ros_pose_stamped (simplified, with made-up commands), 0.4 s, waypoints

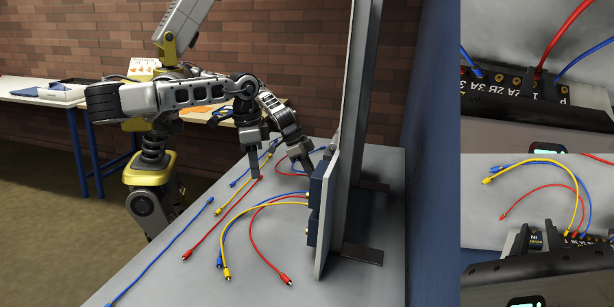R 313 -430 207, 14 0 -99, 0 100 0, 28. L 519 -151 64, 46 -20 -87, 40 92 0, 12. Base. Camera 264 -1227 569, -1 93 -37, 100 1 -1
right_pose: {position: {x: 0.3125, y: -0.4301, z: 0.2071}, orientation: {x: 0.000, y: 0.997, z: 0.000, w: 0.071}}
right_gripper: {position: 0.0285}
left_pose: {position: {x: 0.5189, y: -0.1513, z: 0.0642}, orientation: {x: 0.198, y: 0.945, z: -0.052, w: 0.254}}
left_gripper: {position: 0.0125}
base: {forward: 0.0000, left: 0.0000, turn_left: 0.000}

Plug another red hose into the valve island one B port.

right_pose: {position: {x: 0.3124, y: -0.4301, z: 0.2072}, orientation: {x: 0.000, y: 0.997, z: 0.000, w: 0.071}}
left_pose: {position: {x: 0.5388, y: -0.1582, z: 0.0629}, orientation: {x: 0.198, y: 0.947, z: -0.053, w: 0.248}}
left_gripper: {position: 0.0001}
base: {forward: -0.0001, left: 0.0001, turn_left: 0.000}
